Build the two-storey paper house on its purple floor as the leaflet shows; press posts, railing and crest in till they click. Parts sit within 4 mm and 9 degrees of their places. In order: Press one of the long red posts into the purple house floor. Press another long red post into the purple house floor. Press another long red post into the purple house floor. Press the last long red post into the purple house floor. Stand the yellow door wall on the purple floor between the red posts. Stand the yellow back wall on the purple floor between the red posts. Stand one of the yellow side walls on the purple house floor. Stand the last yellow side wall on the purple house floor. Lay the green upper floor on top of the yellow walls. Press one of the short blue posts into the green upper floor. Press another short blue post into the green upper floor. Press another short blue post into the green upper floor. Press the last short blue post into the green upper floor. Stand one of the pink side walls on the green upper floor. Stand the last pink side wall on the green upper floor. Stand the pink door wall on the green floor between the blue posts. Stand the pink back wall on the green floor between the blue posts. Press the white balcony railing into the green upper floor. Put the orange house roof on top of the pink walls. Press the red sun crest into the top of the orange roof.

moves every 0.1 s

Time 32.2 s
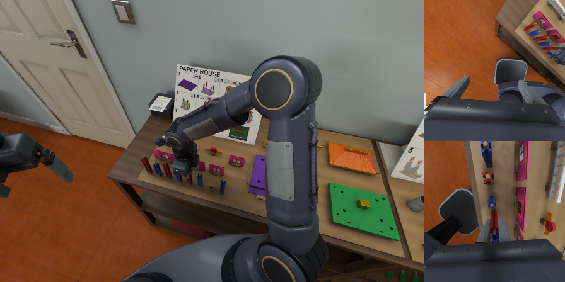C550 R479658339500600500529500596015e531546315 L409593295500600500596500529110e419536218

R501496499
R501487499
R501475499
R501463500
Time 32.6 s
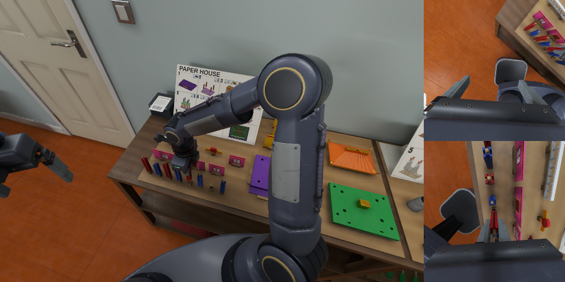C550 R479651338500600500529500596015e533544313 L409593295500600500596500529110e419536217

R502455499
R505448499
R515452497
R530462496
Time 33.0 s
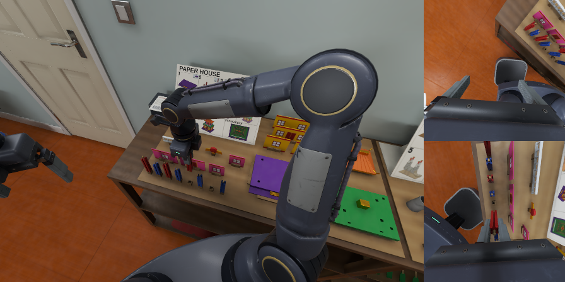C550 R483631338500600500529500596015e542538305 L409593295500600500596500529110e419536218

R545473495
R552485494
R554494493
R556499493
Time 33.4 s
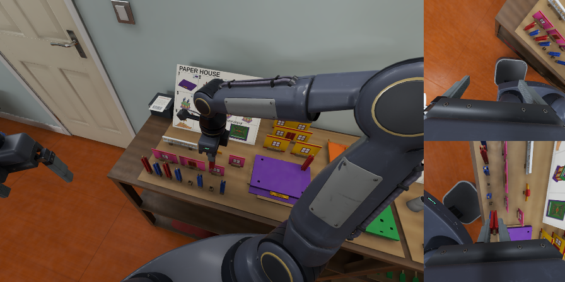C550 R504626336500600500529500596015e558534292 L409593295500600500596500529110e419536218

R556502493
R555504493
R554506493
R555508493
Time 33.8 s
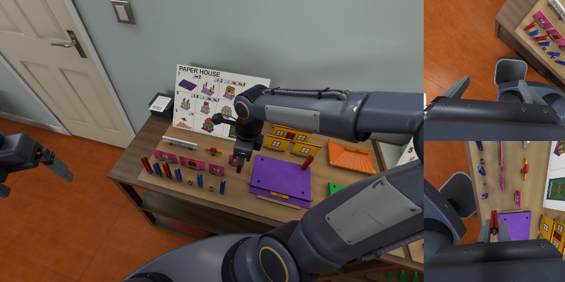C550 R527628333500600500529500596015e568534279 L409593295500600500596500529110e418536218

R555510493
R555511493
R553512494
R552513494
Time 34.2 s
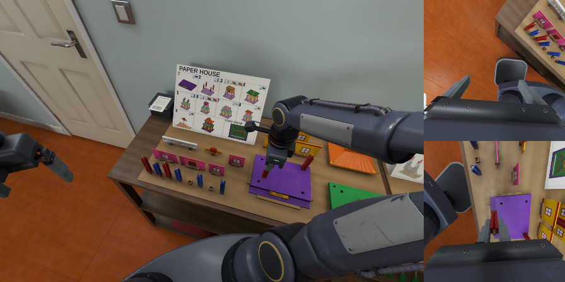C550 R549633331500600500529500596015e572534268 L409593295500600500596500529110e418536218

R553515494500500500500
R552516494
R553517494
R551518494
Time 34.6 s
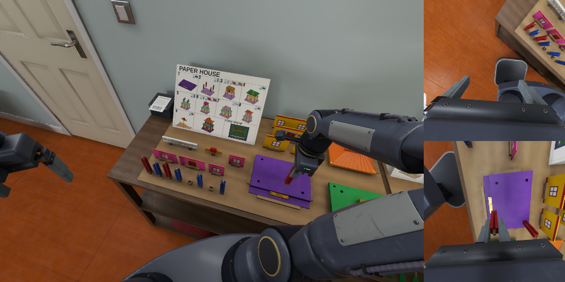C550 R568639328499600500529500596015e571534266 L409593295500600500596500529110e418536218

R549520494
R543521495
R532519496
R521516497
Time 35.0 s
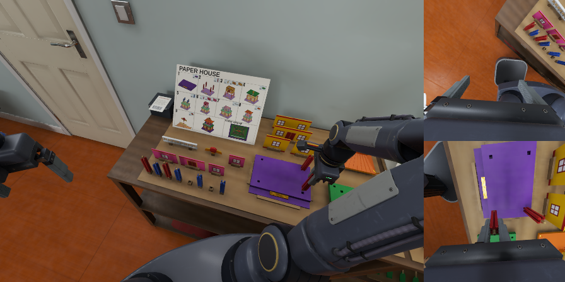C550 R587648326499600500529500596015e570534273 L409593295500600500596500529110e418536218

R511511498
hold
hold
R500499500
hold
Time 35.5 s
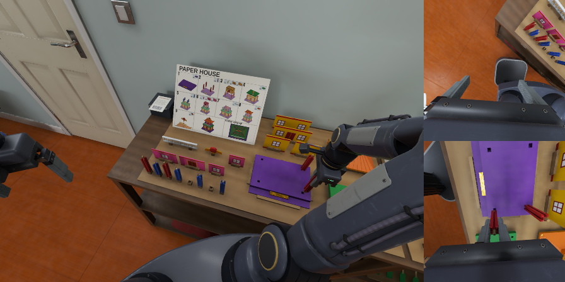C550 R589650326500600500529500596015e570534277 L409593295500600500596500529110e418536218

R500500500
R499502501
R499503501
R499504501
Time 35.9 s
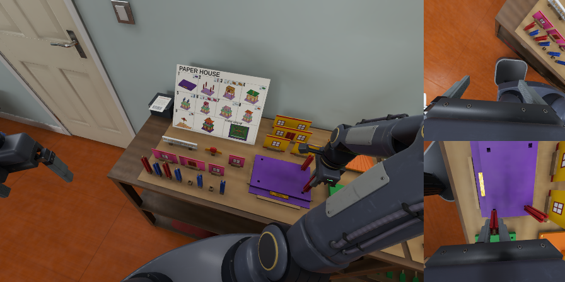C550 R589651326500600500529500596015e570534278 L409593295500600500596500529110e418536218

R500505500
R500506499
R500505499
R500505499
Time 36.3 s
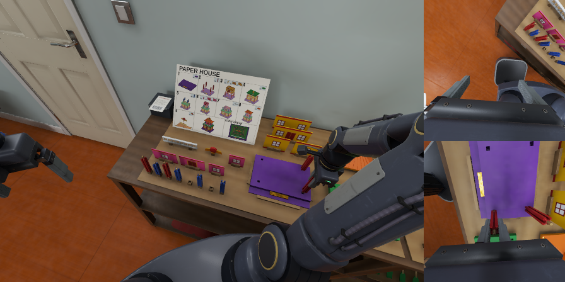C550 R588654327500600500529500596015e570535280 L409593295500600500596500529110e418536218

R500505499
R500505499
R500505500
R500505499
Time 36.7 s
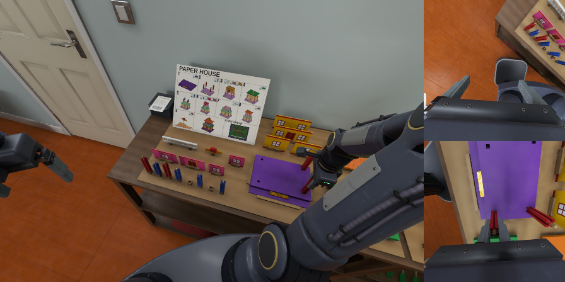C550 R589656327500600500529500596015e570535283 L409593295500600500596500529110e418536218

R500505499
R500506499
R500506500
R500507500
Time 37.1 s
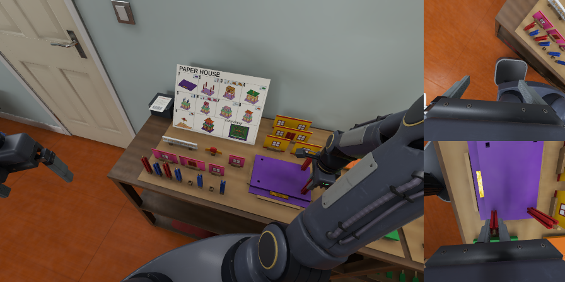C550 R589657327500600500529500596015e571536285 L409593295500600500596500529110e418536218

R500509500
R500500500
hold
hold
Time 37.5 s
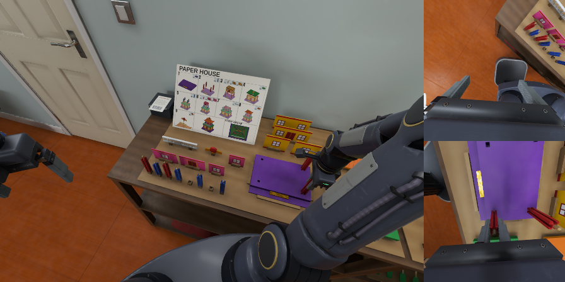C550 R588657326500600500529500596015e570535284 L409593295500600500596500529110e418536218

hold
hold
hold
R500500500500500500500
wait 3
R500500500500500500521
hold
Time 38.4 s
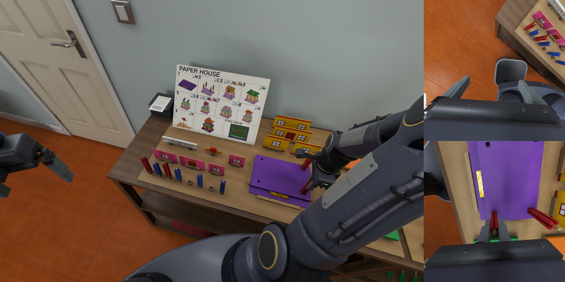C550 R588657326500600500529500596015e570535284 L409593295500600500596500529110e418536218

hold
hold
hold
hold
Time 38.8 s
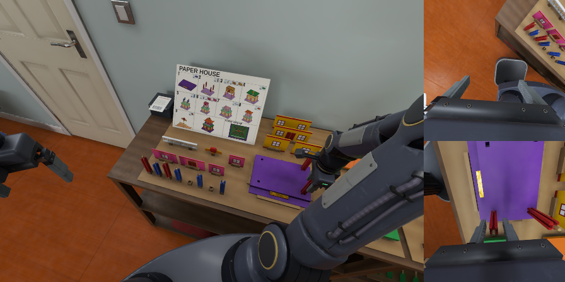C550 R588658327500600500529500596036e570536284 L409593295500600500596500529110e418536218

R500496499
R500489499
R500478500
R500466500
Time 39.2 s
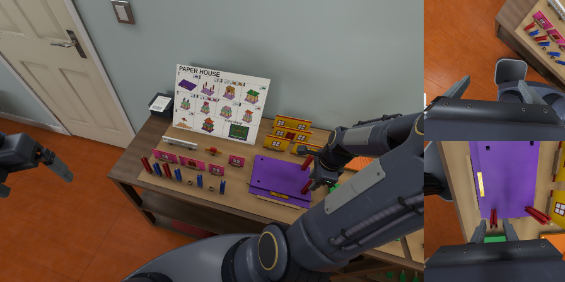C550 R588652327500600500529500596036e570535280 L409593295500600500596500529110e418536218

R495459500
R480463502
R464473504
R452483506
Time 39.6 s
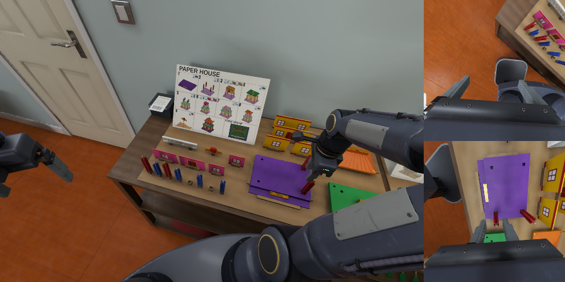C550 R578638328501600500529500596036e570533266 L409593295500600500596500529110e418536218

R448489506
R446493507500500501500
R446495507
R446497507
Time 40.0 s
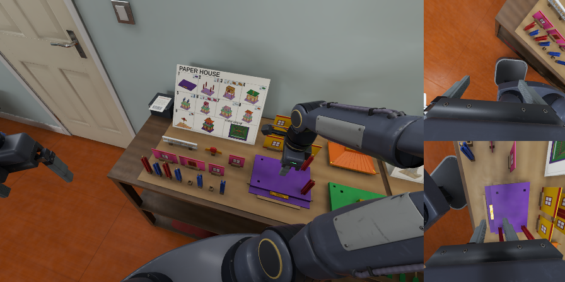C550 R559635331500600500529500596036e571534267 L409593295500600500596500529110e418536218

R446498507
R445499507
R447499507
R446499507
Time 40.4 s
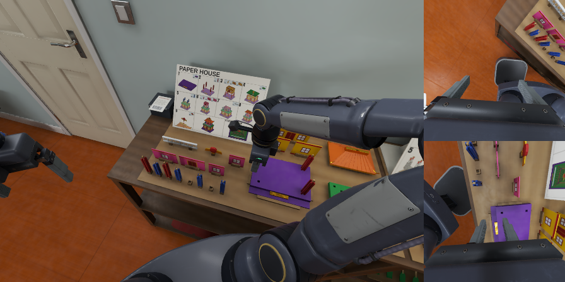C550 R533634334500600500529500596036e569534277 L409593295500600500596500529110e418536218

R446500507
R447501507
R446501507
R447501507
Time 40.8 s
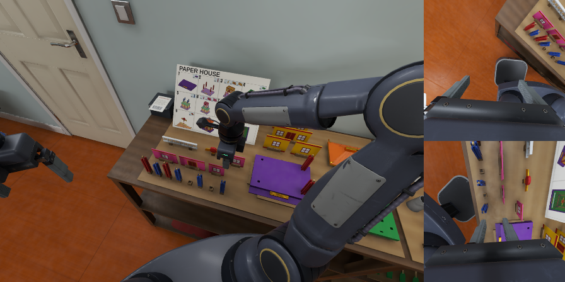C550 R514635337500600500529500596036e561535291 L409593295500600500596500529110e418536218

R447502507
R446503507
R446503506
R447504506
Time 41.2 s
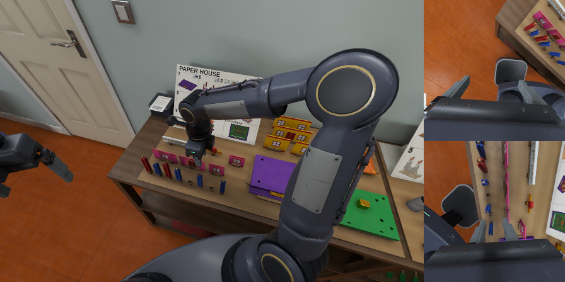C550 R488636341500600500529500596036e547537303 L409593295500600500596500529110e419536218

R447505507
R448506507
R448507506
R455508505
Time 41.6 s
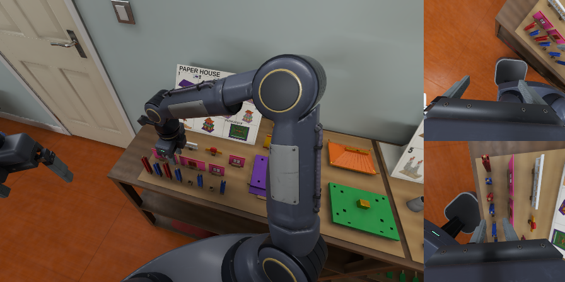C550 R467639344500600500529500596036e531543312 L409593295500600500596500529110e419536217

R463510505
R475510503
R487509502
R496505501
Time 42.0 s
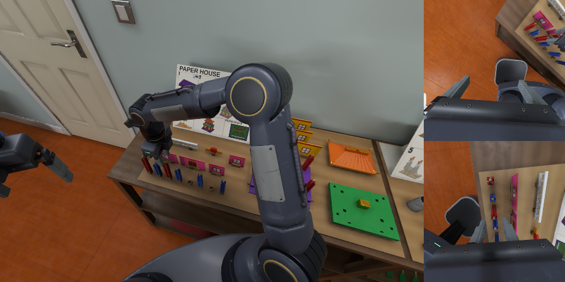C550 R458643345500600500529500596036e521548316 L409593295500600500596500529110e419536217

R500501500
hold
hold
R501508499
R501517498
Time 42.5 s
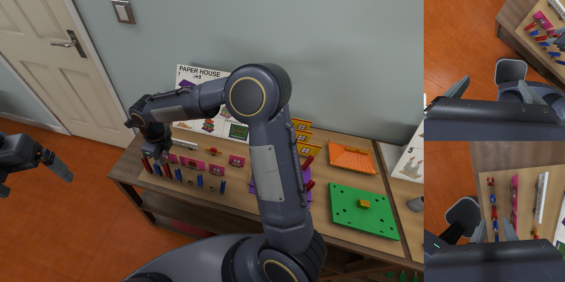C550 R457645345500600500529500596036e520549316 L409593295500600500596500529110e419536218

R501525498
R501529499
R502526499
R502518499
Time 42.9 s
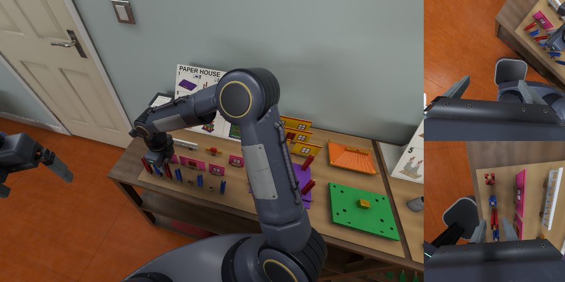C550 R457656345500600500529500596036e517553319 L409593295500600500596500529110e419536217

R501508499
hold
hold
R501500500500500500464
hold
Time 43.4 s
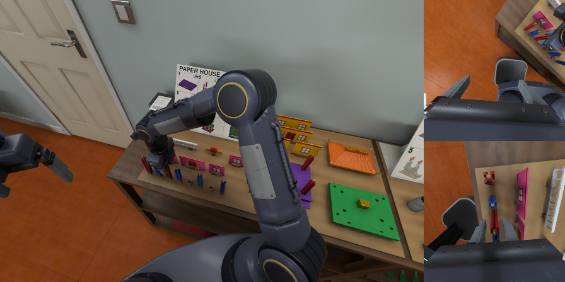C550 R457658345500600500529500596036e516553320 L409593295500600500596500529110e419536217

hold
hold
hold
hold
